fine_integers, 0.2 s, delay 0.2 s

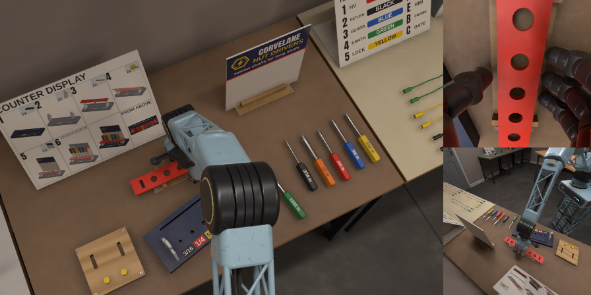R 715 364 831, 0 0 -100, 72 70 0, 57, tips 0 -41 175, 30 40 178, 0 40 178, -30 40 178. Base. Camera 207 113 2275, 38 11 -92, 30 -95 1
71495,36386,83132,12170,28901,-12,5705,0,-4085,17545,3034,4006,17778,0,3950,17782,-3034,3958,17767,0,0,0

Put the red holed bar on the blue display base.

71469,36421,83210,12166,28891,24,4838,0,-3664,17556,3034,3496,17805,0,3440,17809,-3034,3471,17805,5,0,0
